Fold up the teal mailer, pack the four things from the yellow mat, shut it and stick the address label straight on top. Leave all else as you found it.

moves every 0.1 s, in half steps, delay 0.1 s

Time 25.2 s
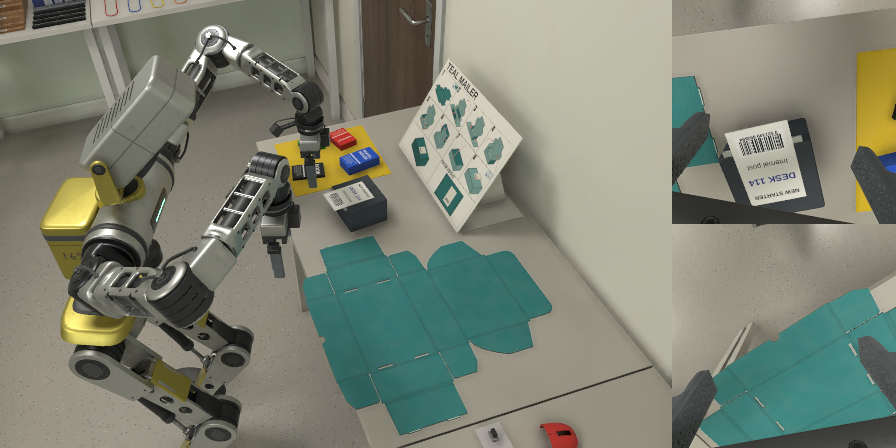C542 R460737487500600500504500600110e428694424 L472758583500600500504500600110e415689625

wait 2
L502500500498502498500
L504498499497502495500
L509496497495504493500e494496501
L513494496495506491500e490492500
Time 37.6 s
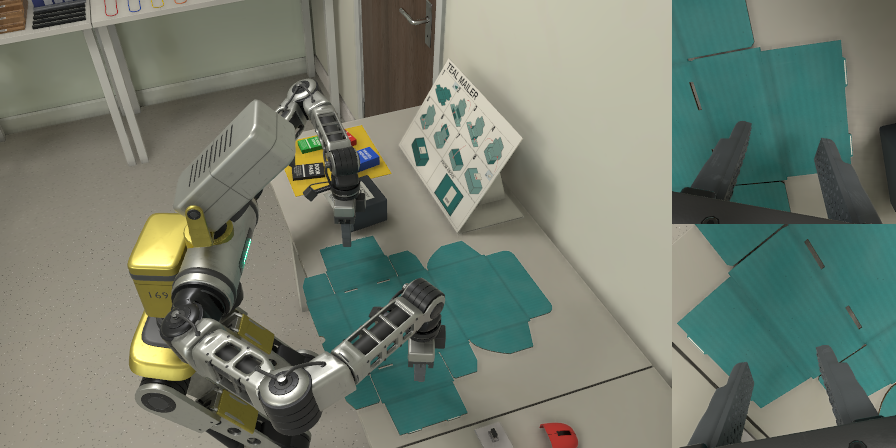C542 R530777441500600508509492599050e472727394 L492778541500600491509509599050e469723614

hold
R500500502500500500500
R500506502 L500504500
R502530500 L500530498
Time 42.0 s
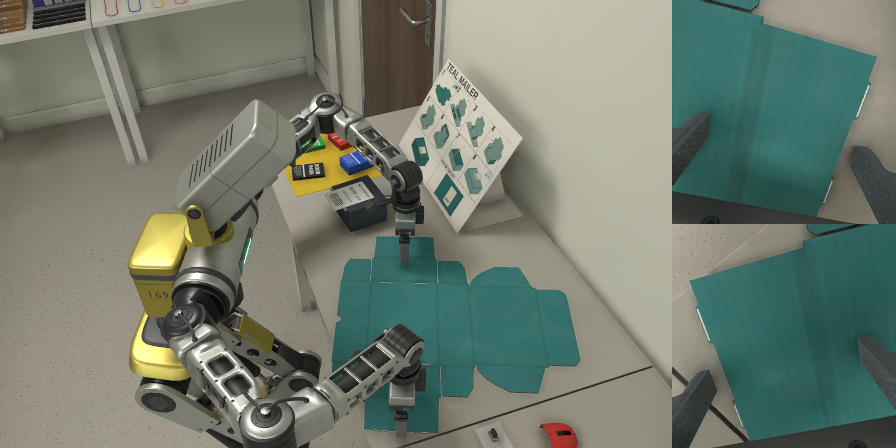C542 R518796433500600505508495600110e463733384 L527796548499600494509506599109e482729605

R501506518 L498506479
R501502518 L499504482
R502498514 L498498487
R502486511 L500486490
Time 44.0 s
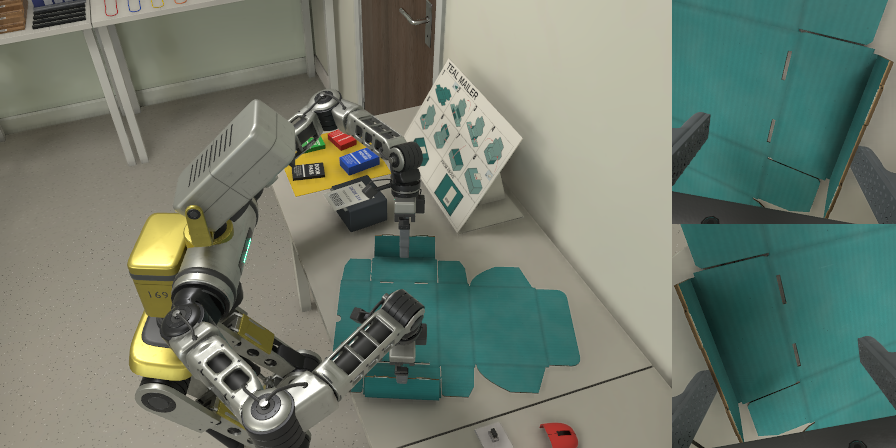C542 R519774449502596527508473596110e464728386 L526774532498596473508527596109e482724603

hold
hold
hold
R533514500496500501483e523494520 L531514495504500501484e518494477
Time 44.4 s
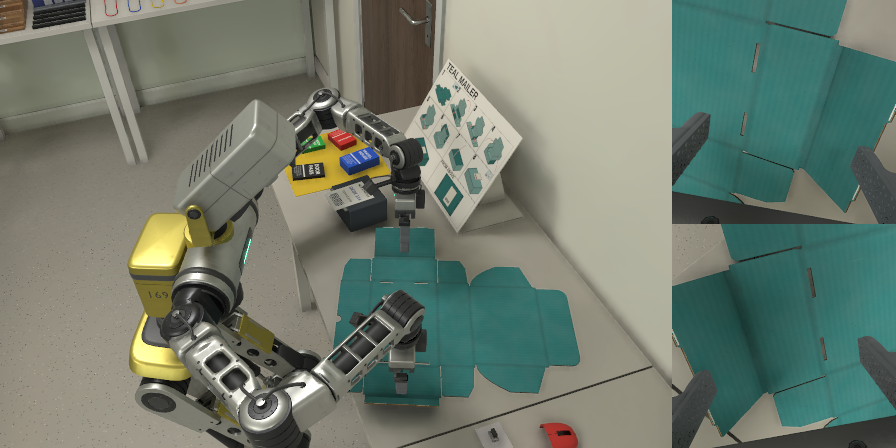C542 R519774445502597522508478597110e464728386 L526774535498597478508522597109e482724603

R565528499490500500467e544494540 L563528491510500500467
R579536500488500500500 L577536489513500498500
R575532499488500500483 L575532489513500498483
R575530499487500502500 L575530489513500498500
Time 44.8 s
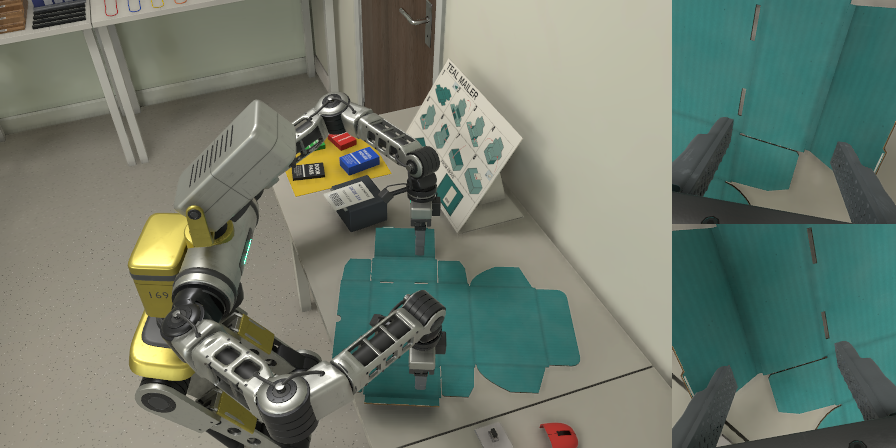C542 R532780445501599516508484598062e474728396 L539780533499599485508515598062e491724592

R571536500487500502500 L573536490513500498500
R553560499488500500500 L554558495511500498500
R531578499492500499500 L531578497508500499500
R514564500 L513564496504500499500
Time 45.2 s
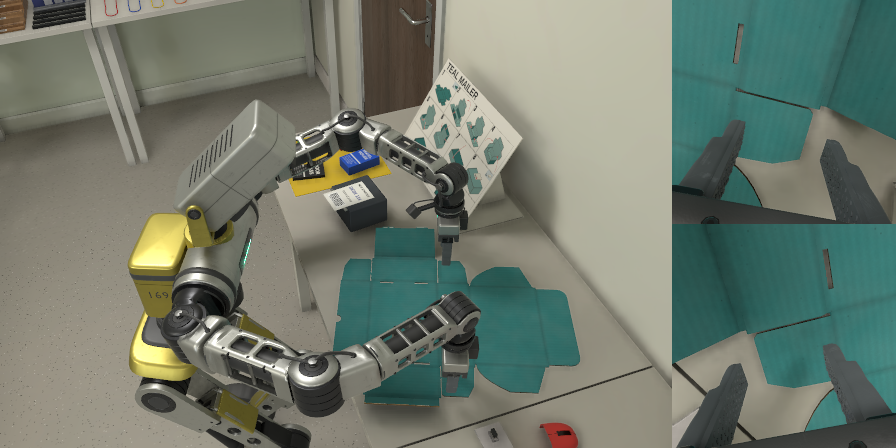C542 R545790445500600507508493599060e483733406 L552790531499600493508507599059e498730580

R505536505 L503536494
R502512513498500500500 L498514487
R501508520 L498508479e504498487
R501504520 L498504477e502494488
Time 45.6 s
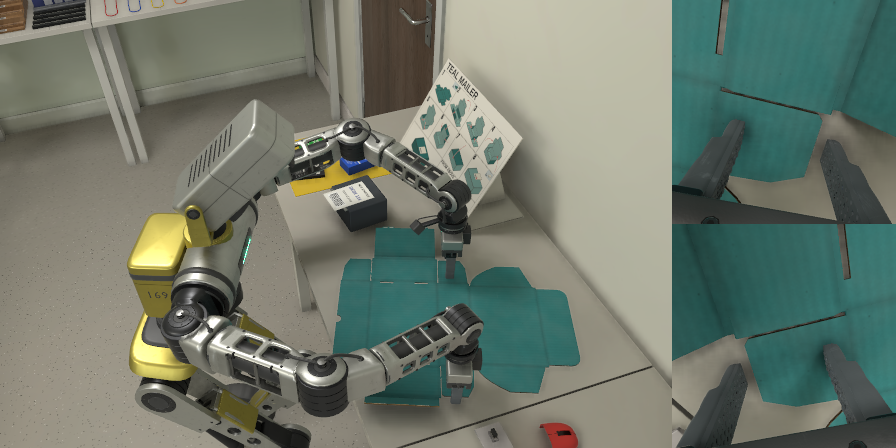C542 R547796446500600504509496600060e484735409 L554796531500600496508504600060e499731578

R500498512 L497498483
R500486510504500499500 L498486489
R500472512508500499500 L498472487492500501500
R499456518514498498500 L497456481486500502500
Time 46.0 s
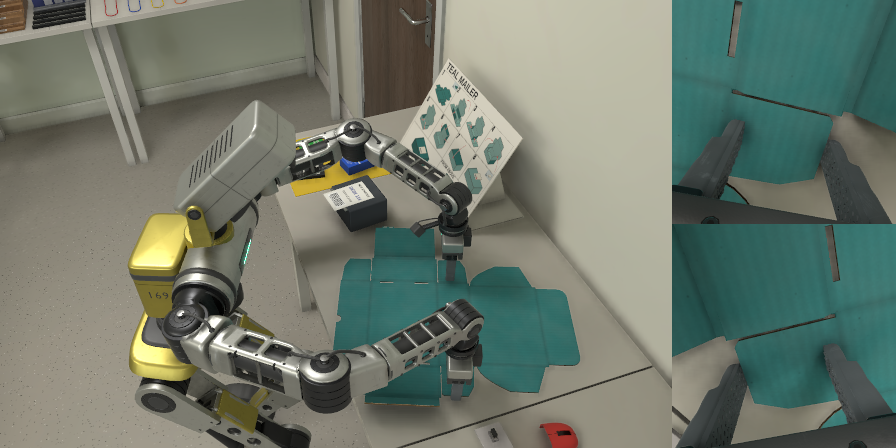C542 R547795447501600505509495599060e484734408 L554795529500600495508505600060e499730578

R499448526518498499500 L496450475480502501500
R500446536523498498500e495484495 L496446463475502502500
R502450547527500499500e498486500 L494448452475502504500
R503458555527500499500 L493456444475502502500
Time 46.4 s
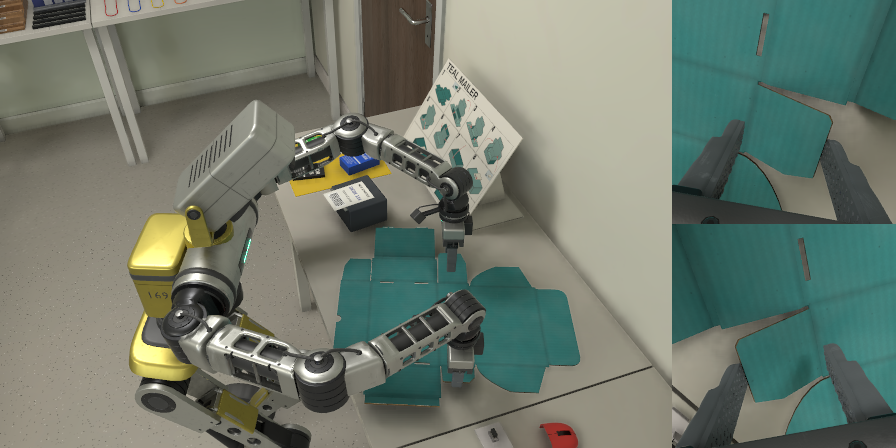C542 R547784451502599517508483598060e483730407 L553784525499599483508517598060e498727579

R504468562525498498500 L494468440475500502500
R503480565527498499500 L495480436473500503500
R503492565529500499500 L493492436471500505500
R504508562533500500500 L494508438467500504500
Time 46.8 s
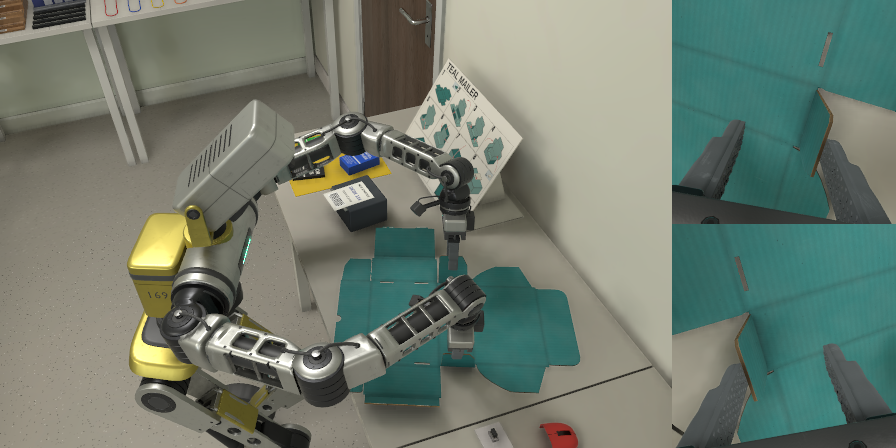C542 R548775463504594534508466594060e484731409 L552775513498594466507534594059e498728578

R502524559533500500490 L494524442469500503491
R502544545520500501500 L495544457481500503500
R504548533508500499481 L498550467490502500485
R500550522 L498550477
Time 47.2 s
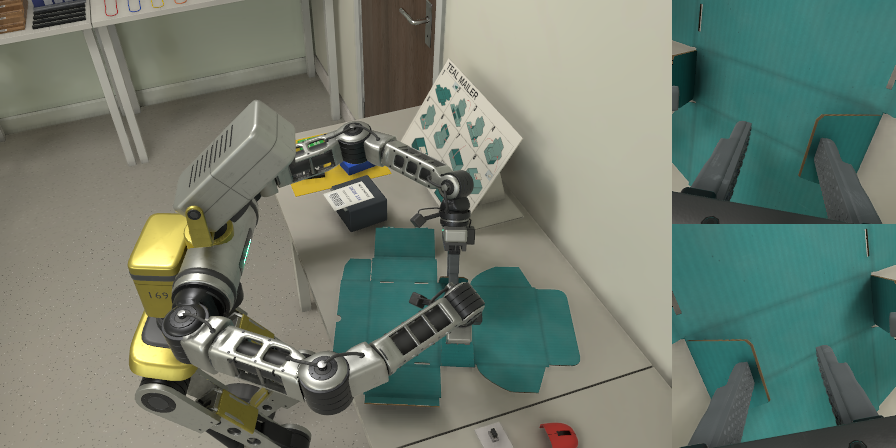C542 R549781474504587549508451587036e485738410 L551781502496587451507549587037e500735577

R500552514 L499552484500500500500e504516490
R501544508 L499544492
R501530506 L499530496
R500516502 L500516498
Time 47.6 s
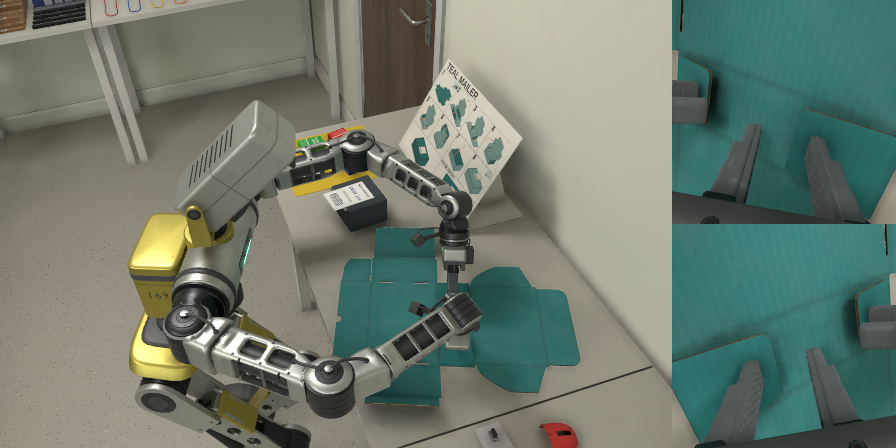C542 R549791477504587550507450586035e486742411 L551791499496587450507550586035e501738576

R500504500 L500506502
R498472486 L502472514
R498434467498500502500 L502436533502500500500
R496416451487500502500e488446488 L503416551513500498500
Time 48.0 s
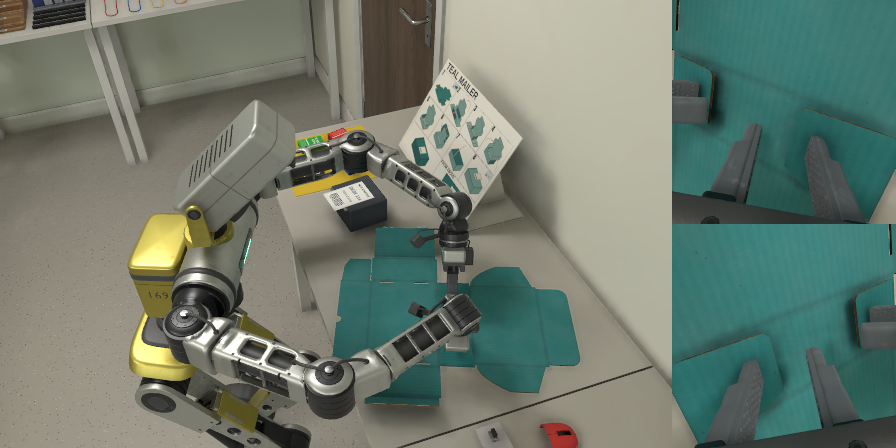C542 R549787475504587549508451587035e485739409 L551787501496587451507550587035e500735578

R492428440475500502500e489438494 L502428561525500498500
R486452431469500503500 L496452570531500499500
R478474429469500503500 L490474571531500499500
R483488456481500503500 L492488547518500499500
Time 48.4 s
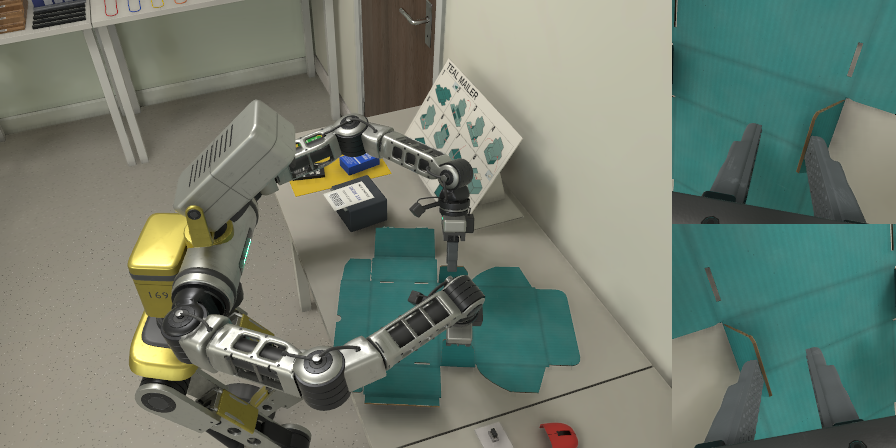C542 R546774461503594533508467594035e482728407 L551774515497594467508533594035e497726580

L497496516506500499500
R500502500 L500502502
hold
hold
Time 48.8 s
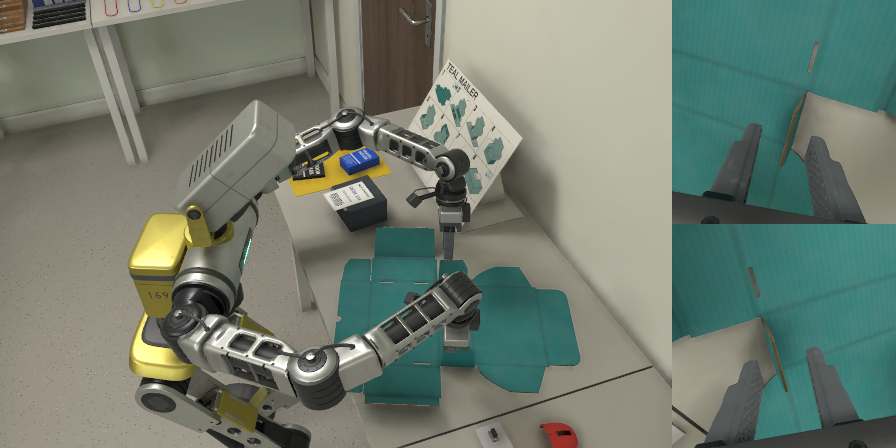C542 R545773458502596528508472596035e482728406 L550773519498596472508528596035e496725581

hold
R465510494496498499505 L465510512504500501505
R427518485492498501510 L431518525508500499510
R412518483490500500500 L416518530511500498500e465488559
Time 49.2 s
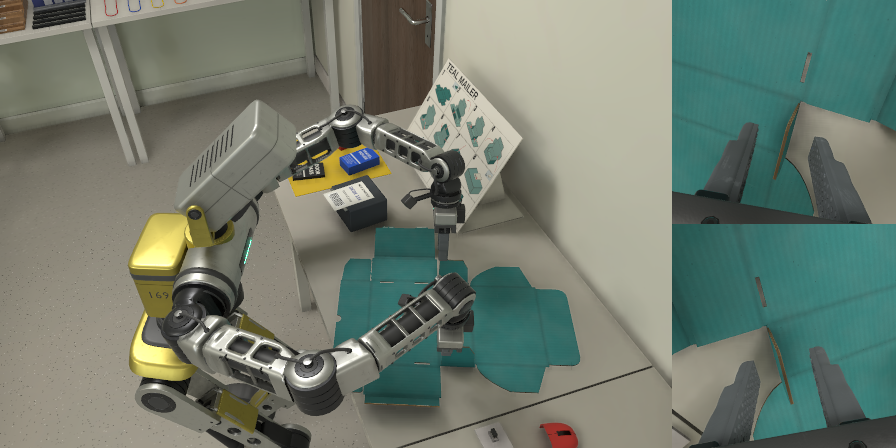C542 R537775456502597525508475597045e478728400 L543775522498597475508525597045e493725587

R414520483490500500505 L418518528510500500505e464486553
R416522483489500502500 L418520528510500500500
R415520485489500502505e460496461 L418522528510500500505
R413520485489500502500e459494465 L418522528510500502500
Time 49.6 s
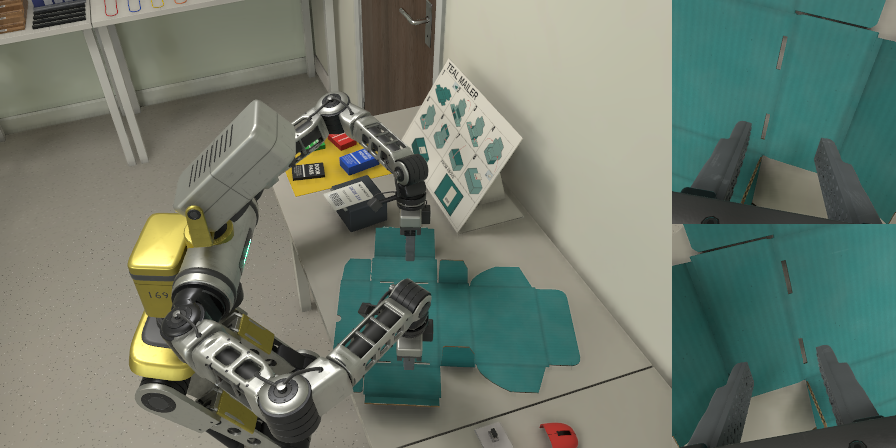C542 R518779453502599517508483598055e469727390 L524779528500598483508517598055e486723598

R414522483489500502505e461498467 L418522528510500502505
R416522483489500502500e463502469 L418522530510500500500
R419526486491500503500 L422526527510500500500
R441554492491500503500 L442552516510500500500
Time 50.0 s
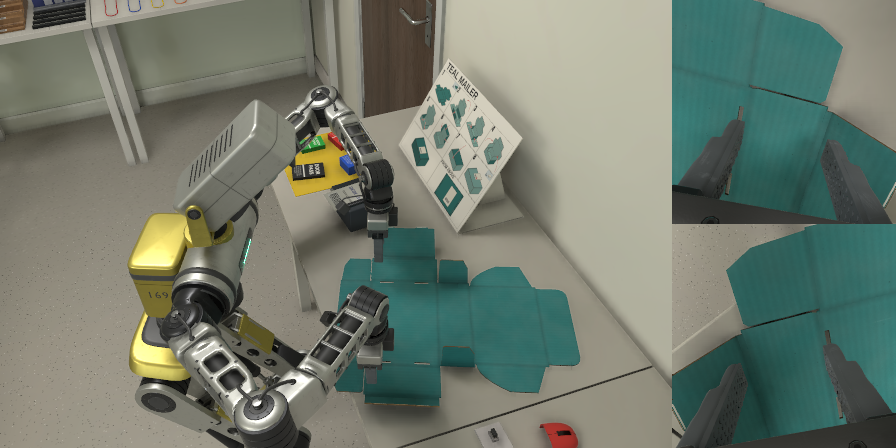C542 R500784449501600510508490599060e460728383 L507784534500599490508510599060e479724606

R466578498491500503500 L466576506508500501500
R487564502 L488564500
R497534506 L497536495502502500500
R500514514 L498514487
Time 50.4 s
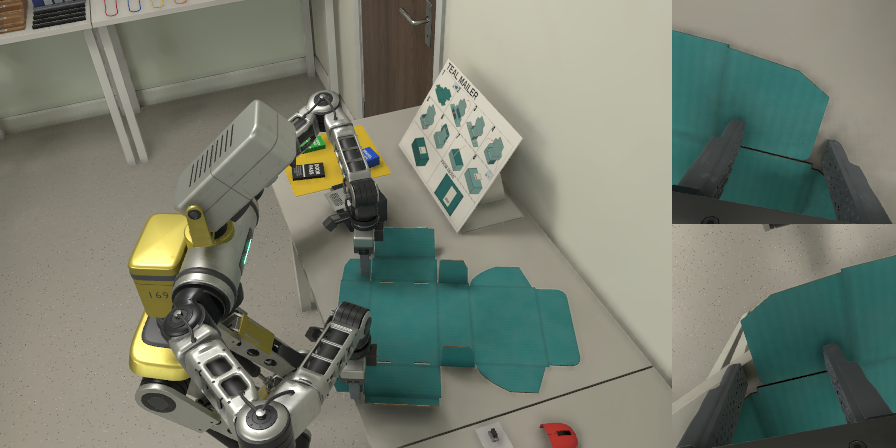C542 R495796449501600505508495599060e461732383 L502796535500600494508506600061e481728606

R502508521 L498508479e516494480
R502504523 L498504477e511492486
R502498513 L500498488
R500486510 L500486490494500501500
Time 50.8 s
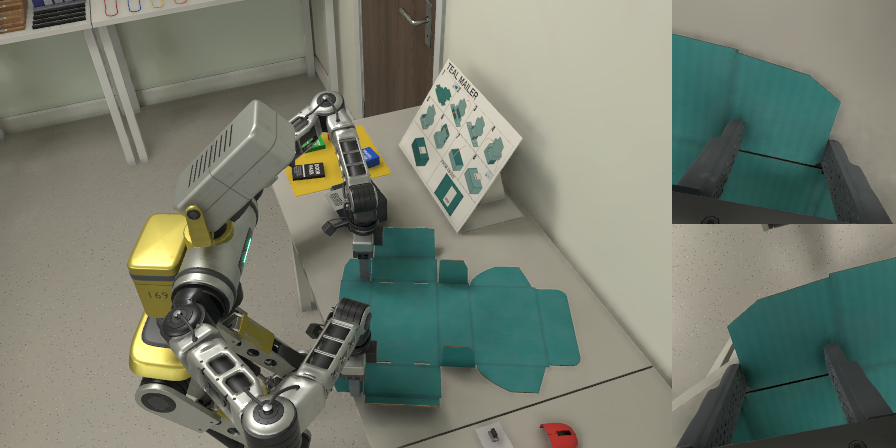C542 R495797451500600504508496600061e464732385 L502796533500600496508504600061e483726603

R502472513508500499500e494484499 L500472488492500501500
R501456516514498498500 L499458482486500500500
R502448525521498498500 L498450475482500501500
R504448535525500498500 L498446463475500502500
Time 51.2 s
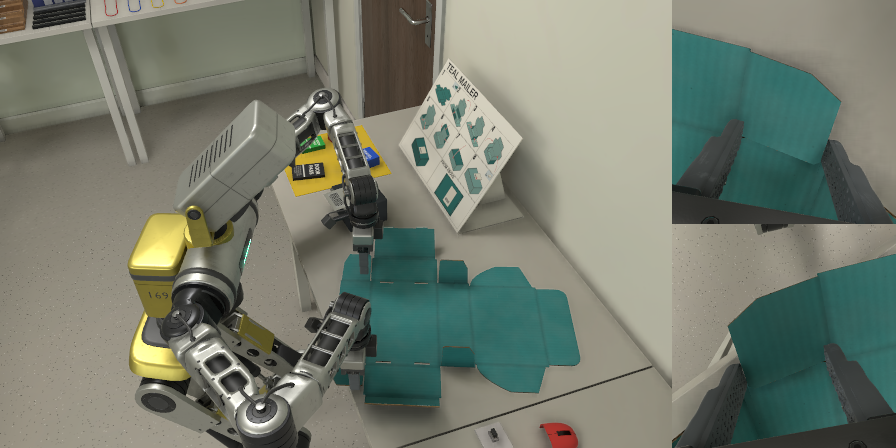C542 R495788453501599510508489599061e461729384 L502789531499599490508510599061e480725605

R504450545527500499500 L498448455473500503500
R505458556527500497500 L497456445473500503500
R506468560527498499500 L496468440473500501500
R505480564529498499500 L495480436471502501500e507500493
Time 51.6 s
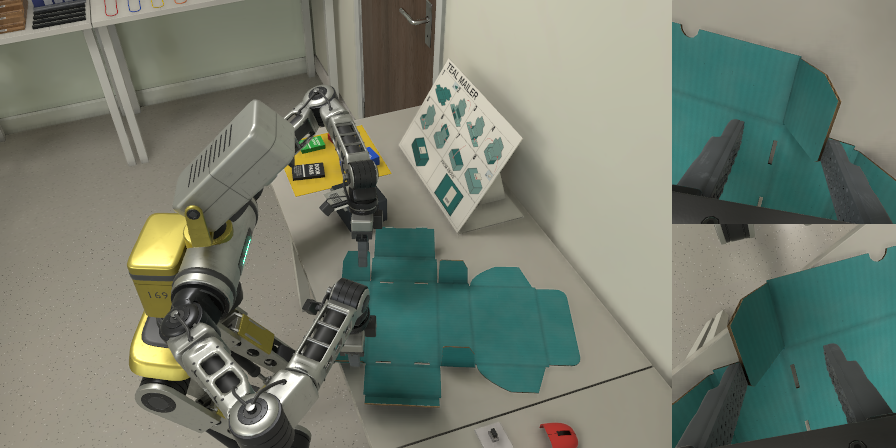C542 R496777462502596526508474596060e461727384 L501777522499596474507526596061e480723605

R505492566531500497500 L495492436469502503500
R505508564533500498500 L497508437467500504500
R504522558533498500490 L496524440467500504490
R505544543520498499500e511526504 L498544455479502502500
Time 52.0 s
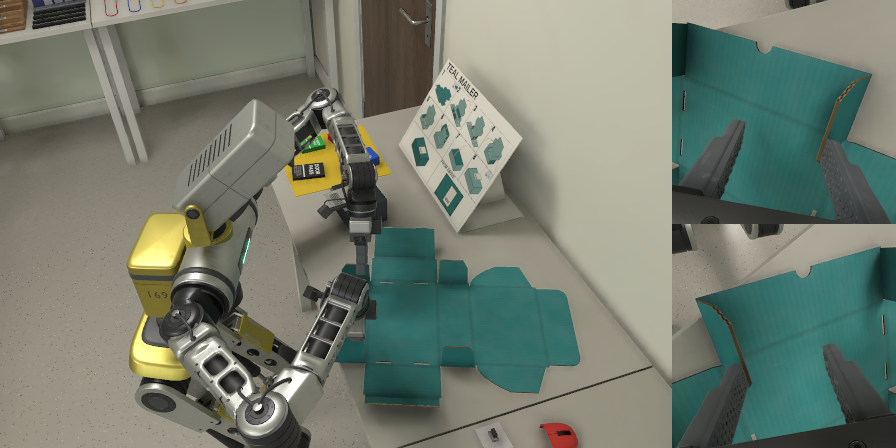C542 R497777475503589546507454588051e464731385 L500777509496589454507546588050e482726604

R504548533511500498484 L500548465490500500485
R500550522 L498550477496500499500
R502550514 L498550486
R502542511 L499542492e510510490
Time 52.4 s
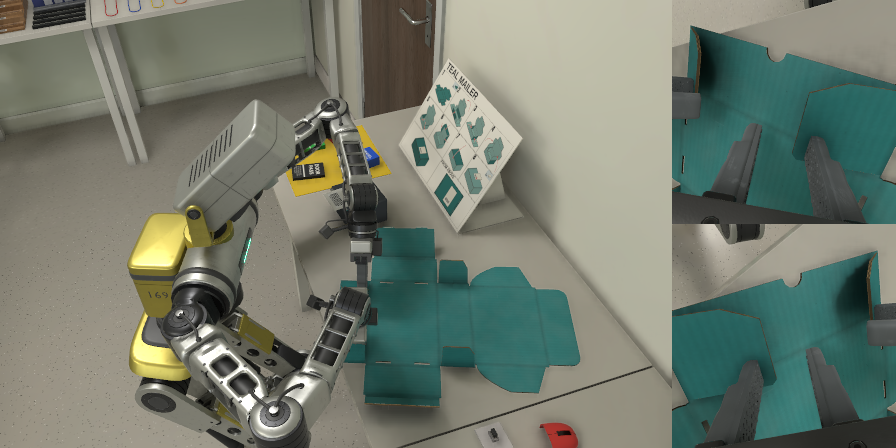C542 R498788481504587550507450586035e467736387 L500788504496587450507550586035e486731601

R501530506 L499530496
R500516502 L500516498
R500504498500500502500 L500504500
R499472484 L502472514
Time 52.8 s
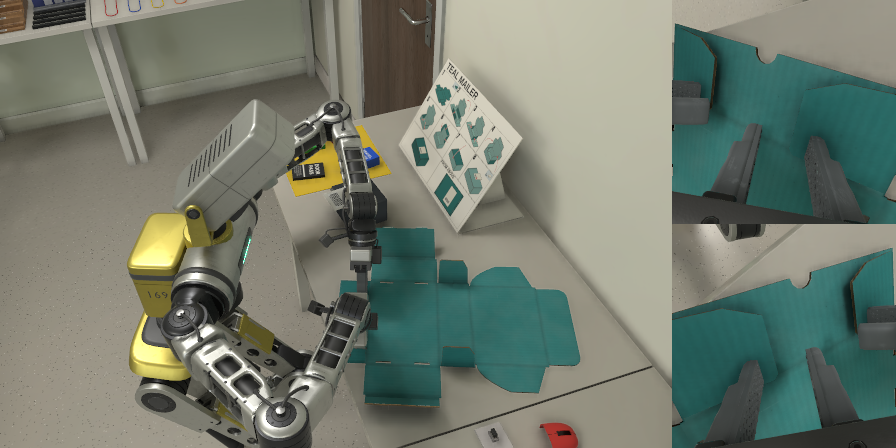C542 R498791481504587550507450586034e468737388 L500791503496586450507550586035e487731600

R498434467498500502500 L504434533502500500500
R496418451488500500500e470454485 L506418550513500498500
R496428438473500501500 L506428560525500498500
R504452430469500503500 L514450569531500497500
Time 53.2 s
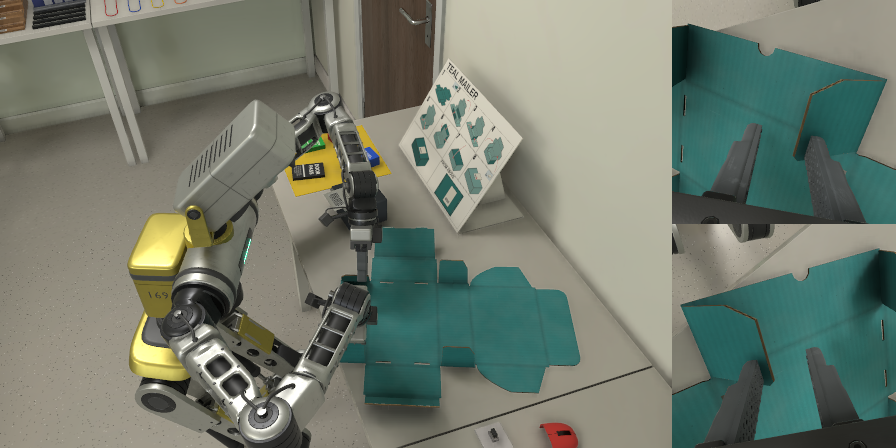C542 R497778473504590544507456589035e463732385 L500778511497590456507544589035e482728604

R510472429469500503500 L522472571531500499500e485470504
R508488453481500503500 L517488544520500499500
L505496515
R502500498498500500500
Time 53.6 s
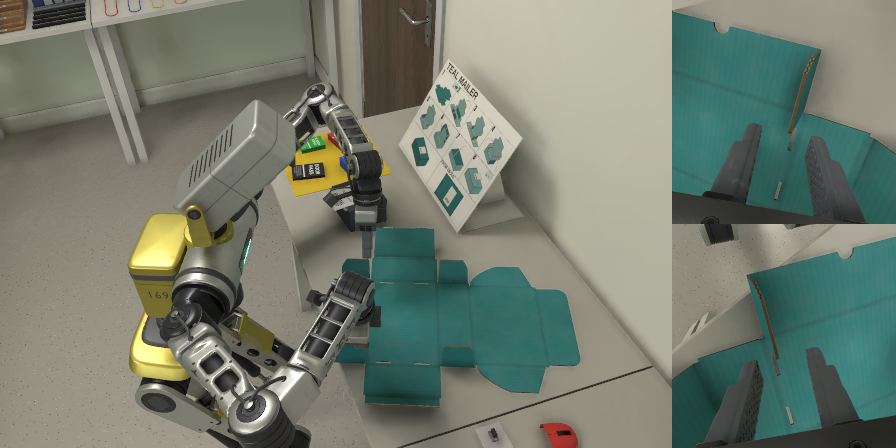C542 R498773461502596528508472596035e460726384 L504773523498596472508528596035e479721605

hold
R500500500
R498500500500502500509 L503500496500498502512
R493500507497516504500 L513502484499486506500
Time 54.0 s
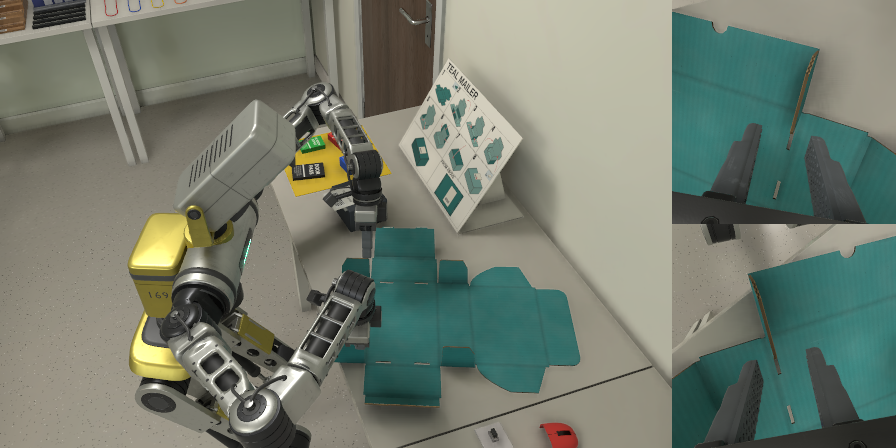C542 R498773461502596527508472596044e461726384 L504773522498596472507528596047e479721605

R488502512495530507508 L526502470498472510513
R485502514495536507500 L531502463498466512500
R485502516495536507508 L529502460498464512512
R487500514495536507500 L529502462496464510500
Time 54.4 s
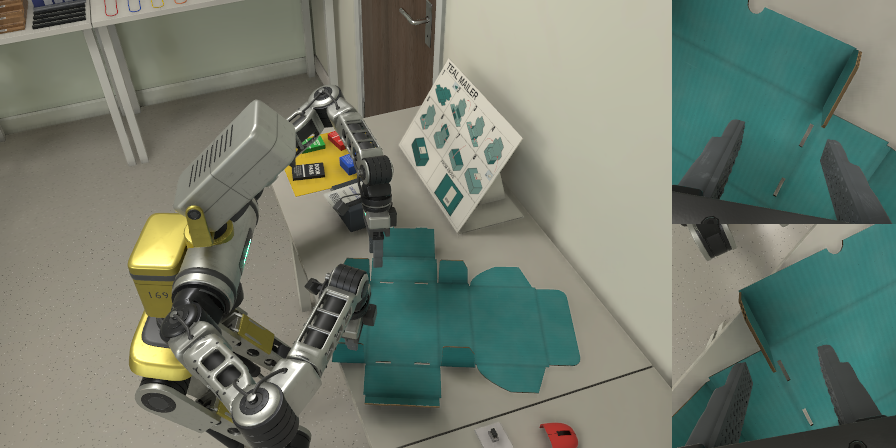C542 R496773464504597524530476592060e462724386 L509773516496596471486529595072e483720600

R488500512493536507509e509476516 L531500463496464510513
R488502510493536507500e509476518 L531500463498466512500
R490502510495536507508e509482516 L529500462498466512512
R490504508495536507500e509484516 L529502462496466511500
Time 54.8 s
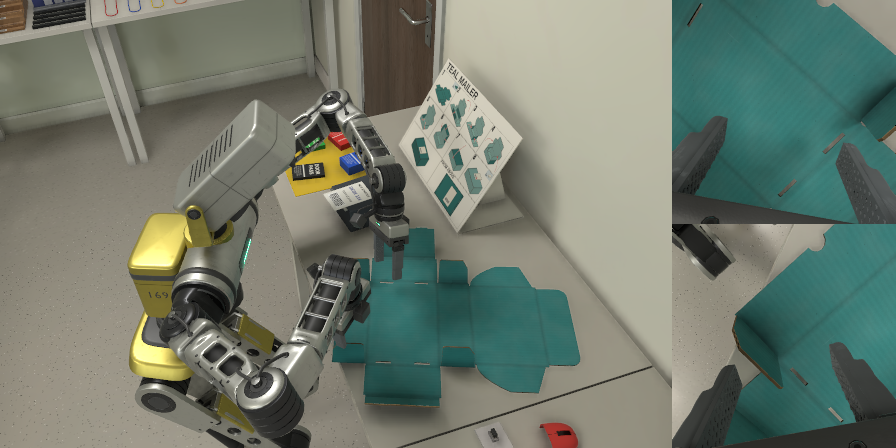C542 R493773467504598517558484580077e465718390 L516773507496595468456527585097e490719591

R490502508495536507509 L529500462496466511513
R491504507495536507500 L531500463496466511500
R491504505495536507508 L531504463498466512500e515492462
R491504503495538507500 L532512459498466512500
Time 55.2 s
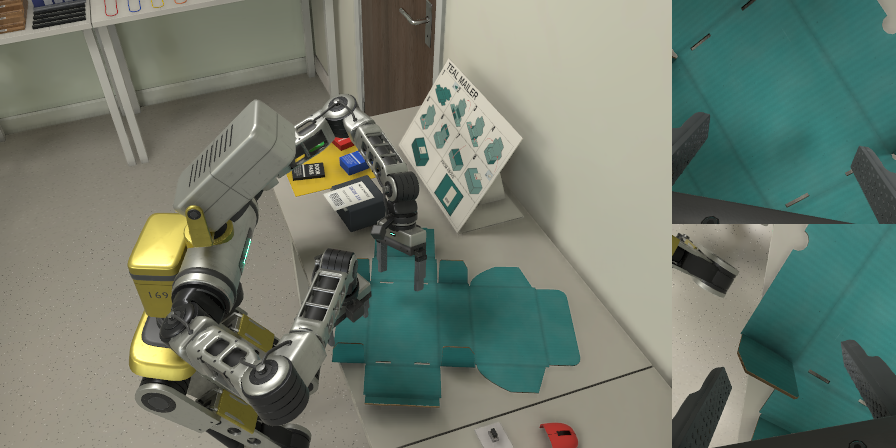C542 R491774468502599512579491561094e467715393 L523774498496593465433524570110e493718583

R494504499495536507500 L534520455498470510500
R499512494495534505500 L535526453496472511500
R504518490495532503500 L535526453496470511500
R504520490496530501500e500494502 L536526454498470512500
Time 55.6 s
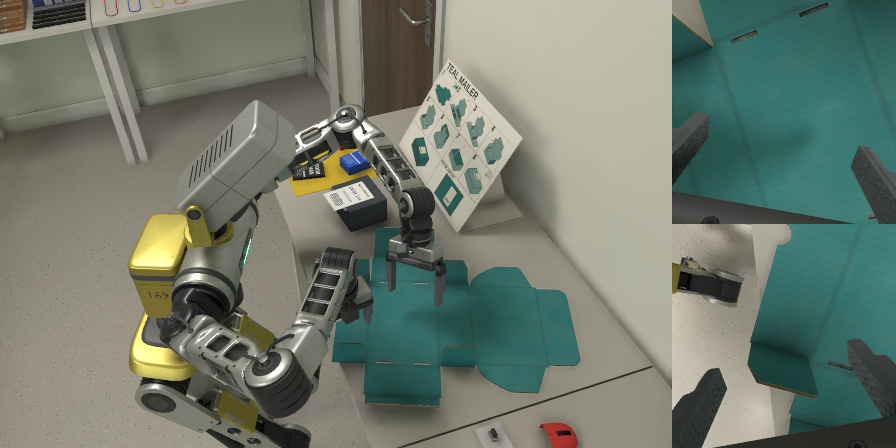C542 R491776467501600507592496539094e468714395 L531779488496592462416518552110e498720572

R504522489496528501500 L536526454498472512500
R504520489496528501500 L535526453496472511500
R504520489496530501500 L534528455496470511500
R502520486496530501500 L536526456498470512500
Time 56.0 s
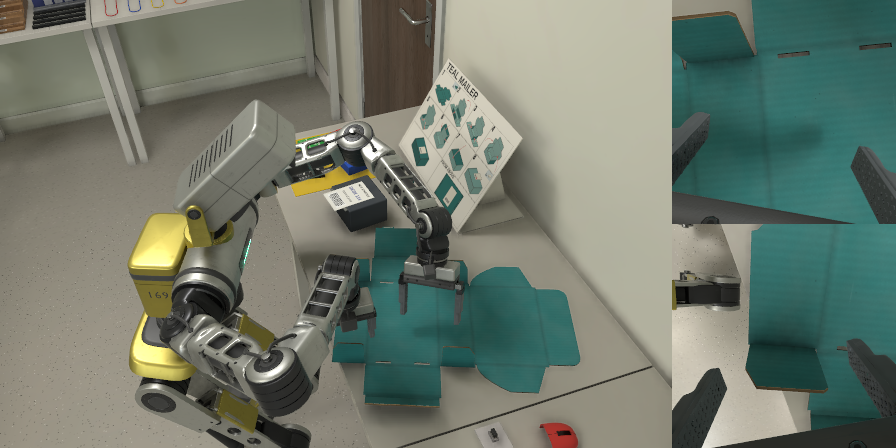C542 R492781465501600504599498517094e468714395 L538785478496591459406510532110e501725561

R502520486496530501500 L536526454498470512500
R500520488496530501500 L535526453496470513500
R500520490496528501500 L532526457496474511500
R501518492498518502500 L521530473499484506500
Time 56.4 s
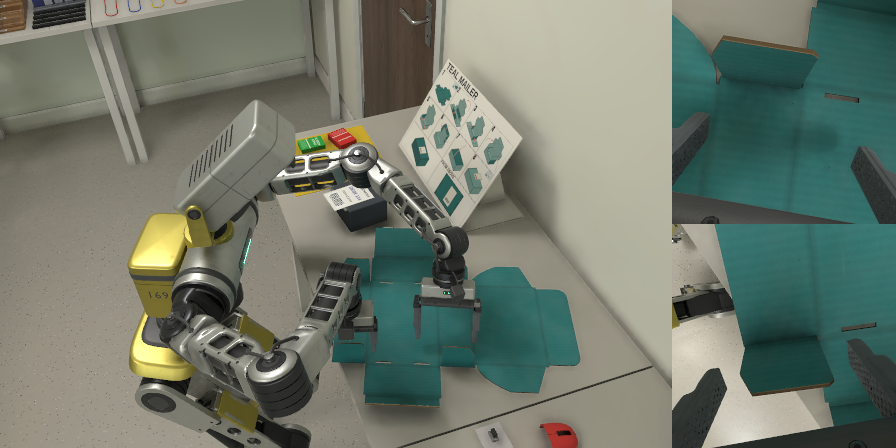C542 R492785462500600500600500494094e468715395 L546790468496590457401501510110e503732547

R507512497 L508536491
R518500499 L502540500
R529490499e503494507 L500538500
R531482497e501490508 L500534500500500500500
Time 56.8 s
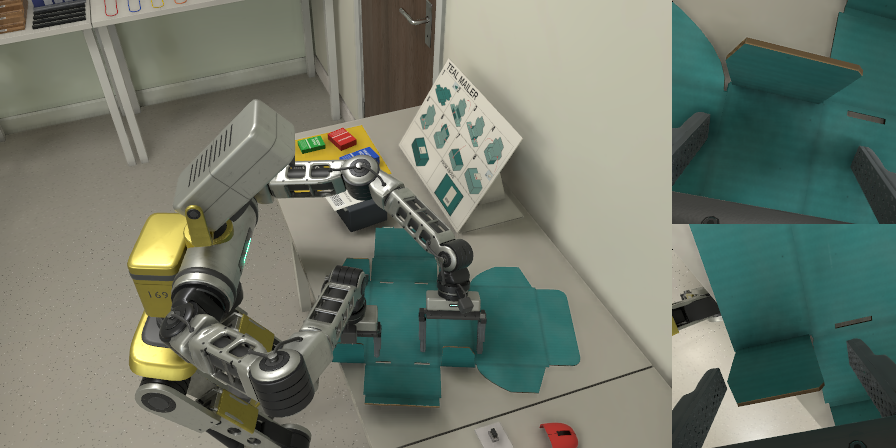C542 R495786461500600500600500492094e469715396 L547795467497590456400500508110e503735546

R533478498
R539474497
R545472496
R554474495
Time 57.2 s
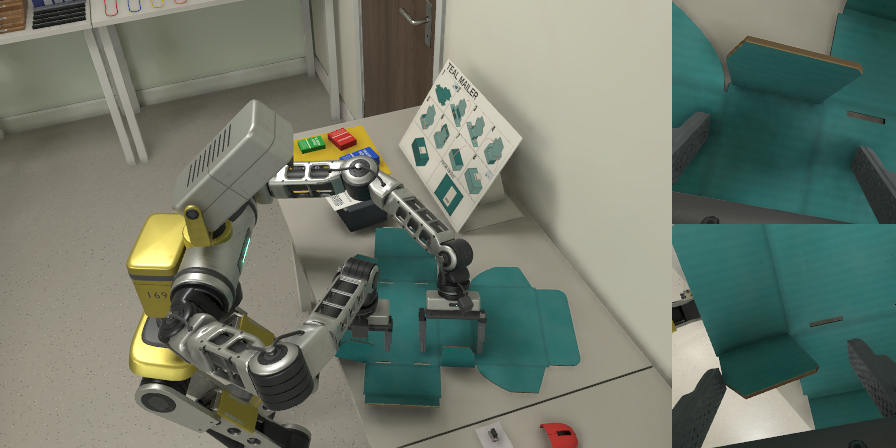C542 R501780461499600500600501492094e470713398 L547795467497589455400500508110e503736546

R556480493
R558488494
R560496496
R560506496
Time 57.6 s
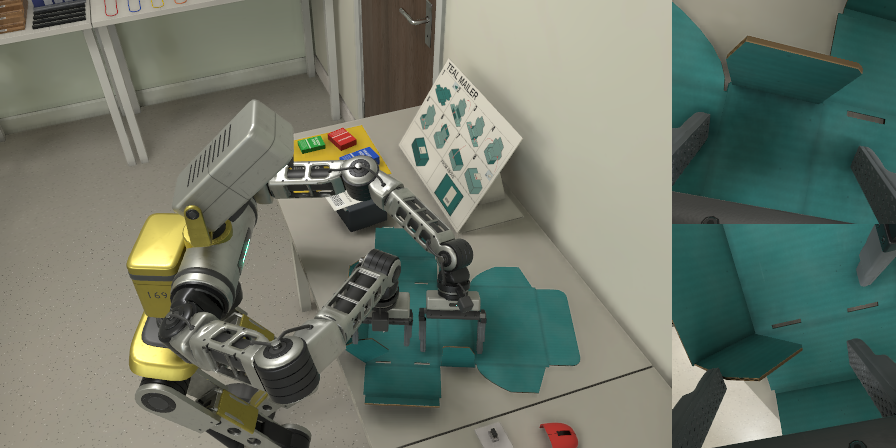C542 R512776460499600500600501492094e472714401 L547795467497589455400500508110e503736546

R560512494
R556518493e517506519
R547522496 L500530500
R529518497 L500514500
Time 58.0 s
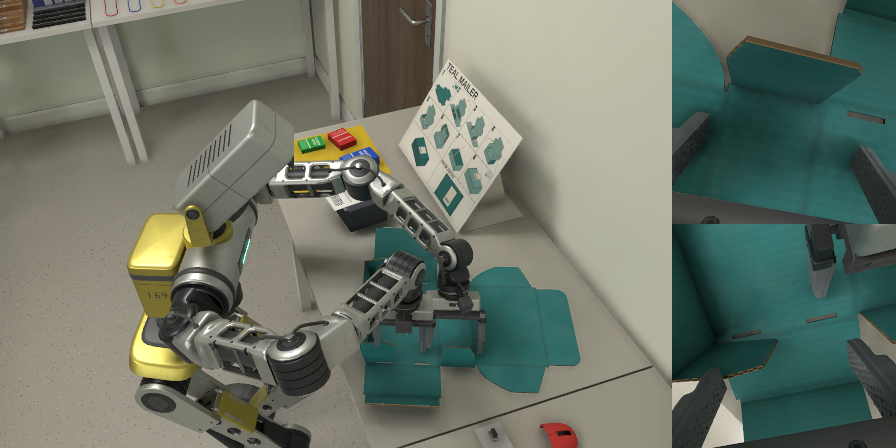C542 R521778459499600500600501492094e476715404 L547795467497589455400500508110e503736546

R513514498 L499494506
R504510499 L495476530496500499500
L490460557488500500470e500468583
L476460579484500501500
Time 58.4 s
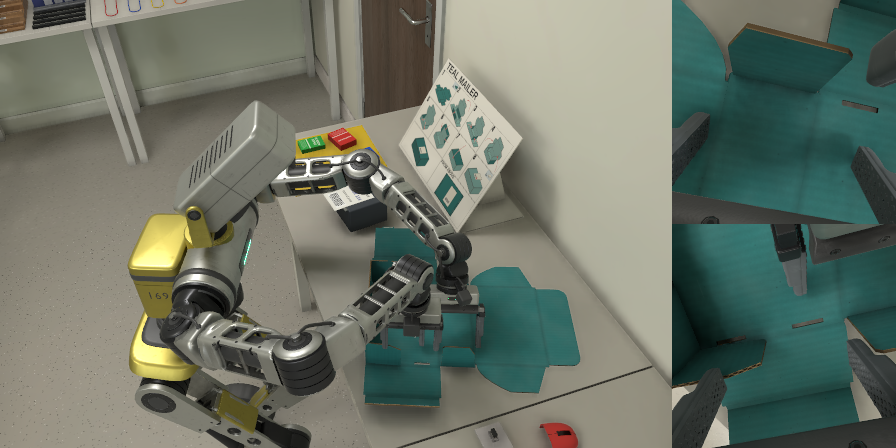C542 R524779459499600500600501492094e477716405 L546791473497588452400500508110e503732555

L459466586486500502460
L441462573489500502469
L424456552
L411454531
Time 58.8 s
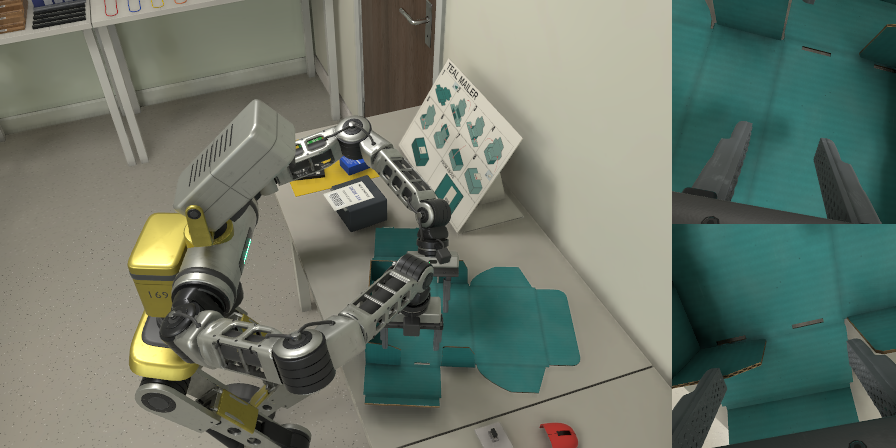C542 R524779459499600500600501492094e477716405 L534782489497584445400500507049e497725579

L404456514
L402462493e472452523
L401472477e480452501
L409492454e494460475
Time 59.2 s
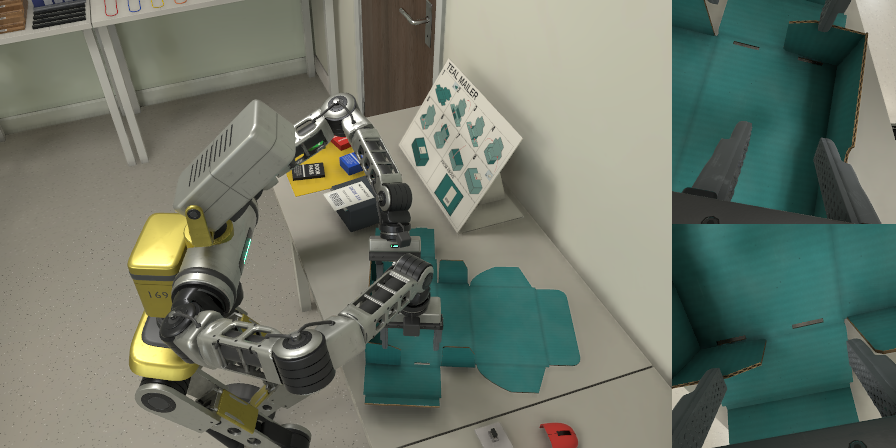C542 R524779459499600500600501492094e477716405 L512774488496584445400500507049e491715586

L423516438e509468449
L455544445
L484562465500502500485
L501550482
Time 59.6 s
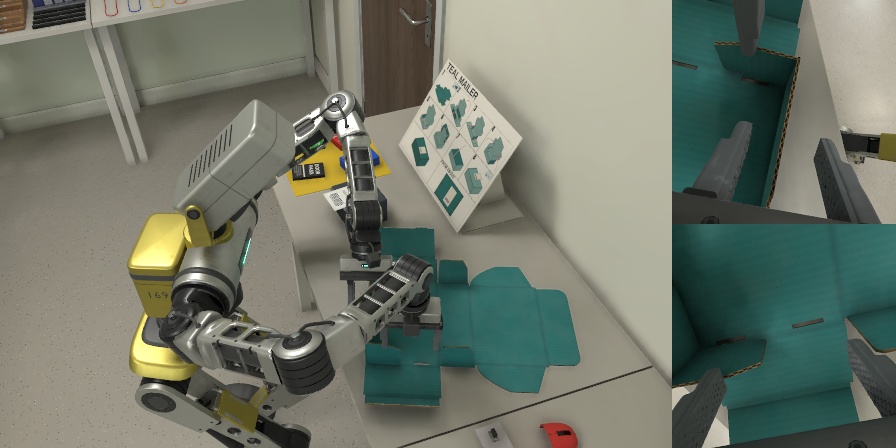C542 R524779459499600500600501492094e477716405 L501782478496584446400500508037e494712575

L505526495500500500500
L504510501
hold
hold
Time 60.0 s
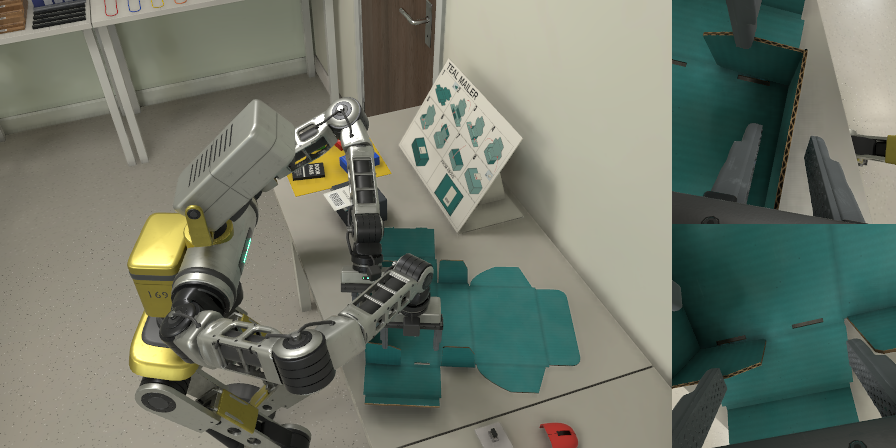C542 R524779459499600500600501492094e477716405 L502785477496584446400500508034e495714574

L500500500500500500465
hold
hold
hold
